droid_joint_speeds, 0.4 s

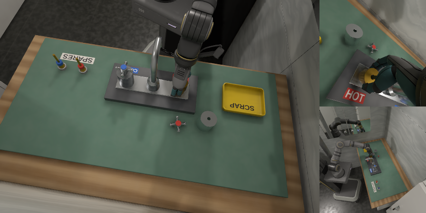R joints 99 -47 120 91 41 50 7, 440 296 78, -34 -4 -94, 94 10 -34, 39, tips 12 13 104, 19 65 105, 5 65 106. Torso joints 482. Base. Camera 752 372 616, -35 -16 -92, -53 85 5

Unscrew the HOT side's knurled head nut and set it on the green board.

[0.35, -0.03, 0.21, -0.20, 0.51, 0.39, -2.49, 0.70, 0.000, 0.000, 0.000, 0.000, 0.000, 0.000, 0.000, 0.000, 0.000, 0.002, 0.000, 0.000, 0.000]
